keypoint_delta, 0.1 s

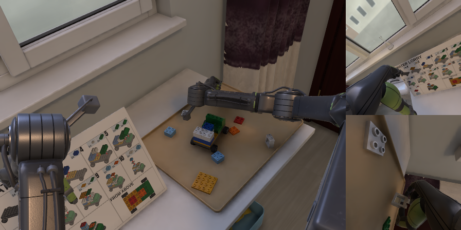R 126 794 960, 76 60 26, -32 0 95, 16, tips 17 25 107, 17 67 108, 6 45 63, -10 43 56, -22 42 51. L -277 469 339, 0 100 0, 84 0 -54, 96, tips 15 12 123, 21 -106 124, 4 -106 125, -13 -107 122, -28 -104 102. Base. Camera 835, -6 67 74, 100 9 0

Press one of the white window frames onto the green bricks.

R500500500494501515504501486t500506497i501492497m500500500r500500500l500500500 L500500500 B500500500
